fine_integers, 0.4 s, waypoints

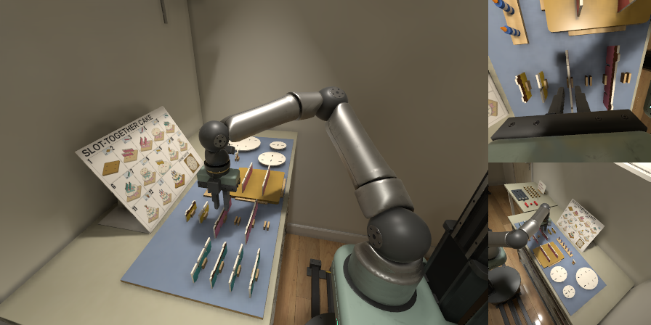R 475 -67 71, 0 0 -100, -100 2 0, 20. Base. Camera 274 419 518, 22 -84 -50, -97 -23 -3
47466,-6739,7132,21975,-22447,-26,1976,0,0,0

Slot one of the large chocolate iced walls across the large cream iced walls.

47302,-6851,4281,21977,-22458,-16,1976,-1,-2,0
